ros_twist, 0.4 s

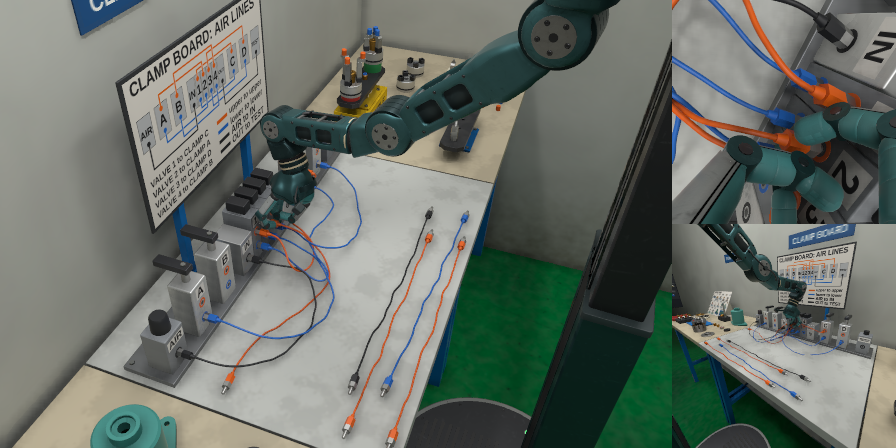R 573 -2 78, 28 22 -93, 96 1 29, 23, tips 0 29 104, 15 9 134, -12 7 136. Base. Camera 29 923 973, 31 -71 -64, -92 -40 0

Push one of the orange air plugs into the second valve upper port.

twist: {linear: {x: 0.033, y: 0.002, z: 0.002}, angular: {x: 0.00, y: 0.00, z: 0.00}}
gripper: {position: 0.008}
thumb: {thumb_x: 0.000, thumb_y: 0.000, thumb_z: 0.000}
index: {index_x: 0.000, index_y: 0.000, index_z: 0.000}
middle: {middle_x: 0.000, middle_y: 0.000, middle_z: 0.000}
cmd_vel: {linear: {x: 0.000, y: 0.000}, angular: {z: 0.000}}
